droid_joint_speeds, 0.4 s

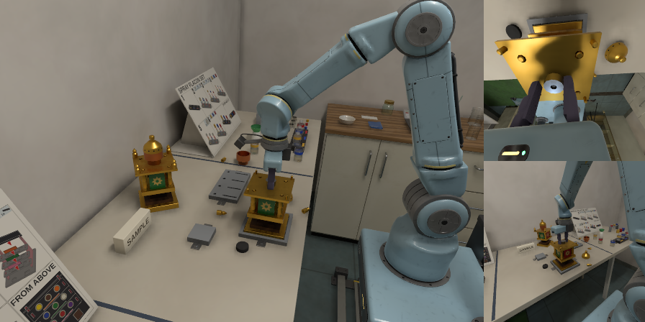R joints -6 14 -11 120 -9 54 149, 452 -21 155, 0 2 -100, 14 -99 -2, 36. Torso joints 507. Base. Camera 347 724 590, 22 -86 -46, -97 -26 3

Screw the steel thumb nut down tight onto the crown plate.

[0.24, 0.06, 0.34, -0.10, -0.16, 0.07, -1.81, 0.50, 0.000, 0.000, 0.000, 0.000]
